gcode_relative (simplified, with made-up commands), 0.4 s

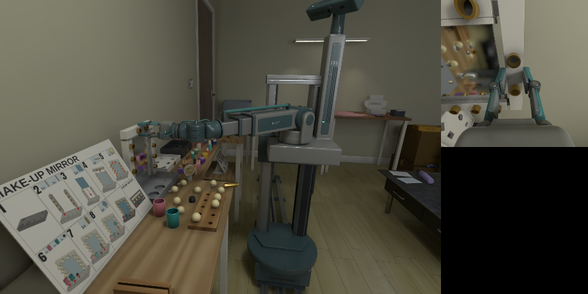R 421 -661 275, 1 -100 1, 0 1 100, 29. Base. Camera 1306 -194 492, -94 -15 -29, -16 99 1

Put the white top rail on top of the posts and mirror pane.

G91 G1 X0.0 Y-0.8 Z-6.8 A0.0 B0.0 C0.0 S0.0
